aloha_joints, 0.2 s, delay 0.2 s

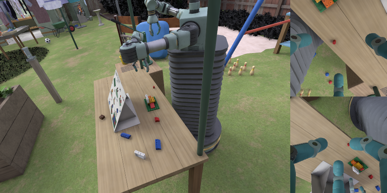R joints 101 44 -72 126 -117 134 82, 365 -190 420, 0 0 -100, -69 72 0, 39, tips 0 -28 146, 24 14 146, -24 14 146. L joints 90 40 -91 126 -125 107 76, 393 152 260, 0 -1 -100, 91 42 -1, 88, tips 0 52 147, 45 -26 147, -45 -26 147. Torso joints 421. Base. Camera -15 1163 802, 32 -73 -60, -95 -28 -16
[1.569, 0.702, -1.595, 2.201, -2.182, 1.871, 1.334, 0.62, 0.000, 0.052, 0.147, 0.045, -0.026, 0.147, -0.045, -0.026, 0.147, 1.771, 0.773, -1.249, 2.194, -2.046, 2.347, 1.438, 0.28, 0.000, -0.028, 0.146, 0.024, 0.014, 0.146, -0.024, 0.014, 0.146, 0.421, 0.000, 0.000, 0.000]

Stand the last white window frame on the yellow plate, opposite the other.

[1.532, 0.978, -1.650, 2.325, -2.226, 1.808, 1.198, 0.62, 0.000, 0.053, 0.147, 0.045, -0.027, 0.147, -0.045, -0.026, 0.147, 1.771, 0.772, -1.248, 2.195, -2.045, 2.348, 1.439, 0.28, 0.000, -0.028, 0.146, 0.024, 0.014, 0.147, -0.024, 0.014, 0.147, 0.421, 0.000, 0.000, 0.000]
